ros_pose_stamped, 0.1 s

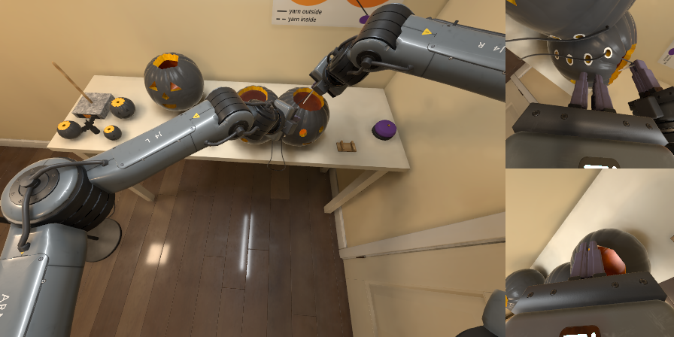R 675 -337 206, 61 -13 -78, -66 -63 -41, 4. L 583 -231 171, 38 -67 -63, 39 -50 77, 13. Base. Camera 222 -15 635, 45 -11 -89, -24 -97 0
right_pose: {position: {x: 0.6752, y: -0.3369, z: 0.2058}, orientation: {x: -0.844, y: 0.424, z: -0.318, w: 0.085}}
right_gripper: {position: 0.0038}
left_pose: {position: {x: 0.5826, y: -0.2306, z: 0.1712}, orientation: {x: 0.861, y: 0.273, z: 0.090, w: 0.420}}
left_gripper: {position: 0.0130}
base: {forward: 0.0000, left: 0.0000, turn_left: 0.000}

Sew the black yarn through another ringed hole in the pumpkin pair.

right_pose: {position: {x: 0.6710, y: -0.3285, z: 0.1927}, orientation: {x: -0.873, y: 0.359, z: -0.327, w: 0.055}}
right_gripper: {position: 0.0003}
left_pose: {position: {x: 0.5886, y: -0.2269, z: 0.1672}, orientation: {x: 0.860, y: 0.273, z: 0.091, w: 0.421}}
